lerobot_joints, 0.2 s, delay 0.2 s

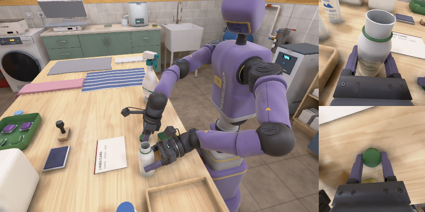R joints 90 -18 -98 40 73 -75 -111, 461 101 15, 31 -5 -95, -13 -99 1, 34. L joints 77 62 -106 110 -25 -62 -65, 480 245 54, 97 14 -18, 14 -99 0, 46. Torso joints 325. Camera 508 583 493, -18 -80 -57, -97 23 -1
{"right_j1.pos": 89.6, "right_j2.pos": -18.0, "right_j3.pos": -97.8, "right_j4.pos": 39.6, "right_j5.pos": 73.1, "right_j6.pos": -74.8, "right_j7.pos": -110.8, "right_grip.pos": 50, "left_j1.pos": 77.0, "left_j2.pos": 62.0, "left_j3.pos": -106.0, "left_j4.pos": 110.2, "left_j5.pos": -24.7, "left_j6.pos": -61.5, "left_j7.pos": -64.7, "left_grip.pos": 68, "t1.pos": 325.4}

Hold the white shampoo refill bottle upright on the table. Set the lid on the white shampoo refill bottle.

{"right_j1.pos": 90.4, "right_j2.pos": -17.6, "right_j3.pos": -97.3, "right_j4.pos": 40.7, "right_j5.pos": 73.3, "right_j6.pos": -75.7, "right_j7.pos": -110.4, "right_grip.pos": 0, "left_j1.pos": 77.1, "left_j2.pos": 62.0, "left_j3.pos": -105.9, "left_j4.pos": 110.5, "left_j5.pos": -24.4, "left_j6.pos": -61.7, "left_j7.pos": -65.0, "left_grip.pos": 53, "t1.pos": 325.4}
